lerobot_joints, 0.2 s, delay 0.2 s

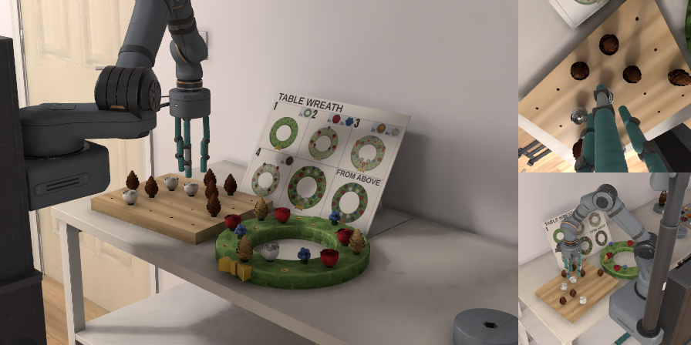R joints 37 -68 37 108 -10 41 12, 496 92 103, 0 0 -100, 14 -99 0, 49. Torso joints 784. Camera -645 -1271 649, 68 67 -30, 70 -71 1
{"j1.pos": 37.2, "j2.pos": -68.1, "j3.pos": 37.1, "j4.pos": 108.0, "j5.pos": -10.2, "j6.pos": 40.6, "j7.pos": 11.9, "grip.pos": 38, "t1.pos": 784.0}

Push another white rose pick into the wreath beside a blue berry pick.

{"j1.pos": 40.2, "j2.pos": -71.6, "j3.pos": 44.0, "j4.pos": 106.8, "j5.pos": -8.3, "j6.pos": 33.9, "j7.pos": 14.1, "grip.pos": 38, "t1.pos": 784.6}
